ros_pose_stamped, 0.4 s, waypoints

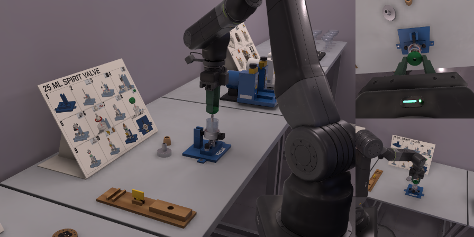R 267 -449 161, 0 0 -100, -43 -90 0, 40. Base. Camera 350 811 578, 2 -94 -34, -100 -2 0
pose: {position: {x: 0.2672, y: -0.4492, z: 0.1615}, orientation: {x: -0.975, y: 0.221, z: 0.001, w: 0.000}}
gripper: {position: 0.0403}
base: {forward: 0.0000, left: 0.0000, turn_left: 0.000}

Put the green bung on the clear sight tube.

pose: {position: {x: 0.2669, y: -0.4495, z: 0.1489}, orientation: {x: -0.975, y: 0.221, z: 0.000, w: -0.001}}
gripper: {position: 0.0013}
base: {forward: -0.0002, left: 0.0001, turn_left: 0.000}
